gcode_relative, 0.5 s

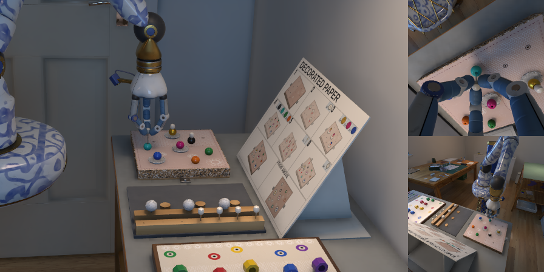R 427 190 861, 1 -1 -100, 86 50 0, 7, tips 0 -11 146, 10 5 146, -10 6 146. Base. Camera 254 -1365 1474, 18 91 -37, 98 -18 5

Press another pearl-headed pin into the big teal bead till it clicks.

G91 G1 X0.3 Y0.3 Z-28.0 A0.0 B0.0 C0.0 S0.0
